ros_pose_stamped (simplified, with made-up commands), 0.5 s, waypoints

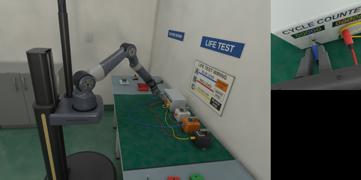R 689 268 53, 64 0 -77, 0 -100 0, 13. Base. Camera 184 -938 665, 19 89 -40, 98 -17 8
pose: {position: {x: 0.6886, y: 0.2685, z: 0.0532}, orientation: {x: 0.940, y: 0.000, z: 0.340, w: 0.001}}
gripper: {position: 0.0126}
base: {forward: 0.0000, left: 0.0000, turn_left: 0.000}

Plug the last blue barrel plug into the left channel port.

pose: {position: {x: 0.7095, y: 0.2681, z: 0.0560}, orientation: {x: 0.940, y: 0.002, z: 0.340, w: -0.001}}
gripper: {position: 0.0000}
base: {forward: -0.0002, left: -0.0001, turn_left: 0.000}
